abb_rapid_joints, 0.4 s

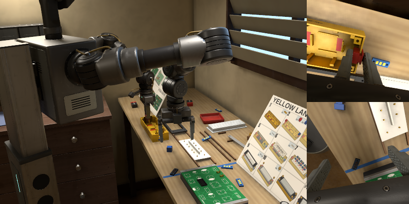R joints 106 46 -124 137 -67 -8 -61, 370 -302 881, 0 0 -100, 84 -55 0, 110. L joints 90 13 -112 88 -68 1 144, 529 115 815, 0 0 -100, 38 93 0, 20. Torso joints 715. Base. Camera -365 -1154 1415, 56 76 -32, 79 -61 -6
T_ROB_R: MoveAbsJ [105.9,45.9,-123.6,136.6,-66.6,-8.0,-61.2], vmax, fine, tool0;
T_ROB_R: g_MoveTo 110.0;
T_ROB_L: MoveAbsJ [90.0,12.6,-112.2,88.3,-67.9,0.8,143.7], vmax, fine, tool0;
T_ROB_L: g_MoveTo 20.4;
Set_torso [714.8];
Set_base [0.0,0.0,0.0];

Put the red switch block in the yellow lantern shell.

T_ROB_R: MoveAbsJ [105.9,45.9,-123.6,136.5,-66.6,-7.9,-61.2], vmax, fine, tool0;
T_ROB_L: MoveAbsJ [88.8,12.3,-112.6,87.3,-67.2,0.0,143.0], vmax, fine, tool0;
T_ROB_L: g_MoveTo 0.5;
Set_base [-0.3,0.0,0.0];
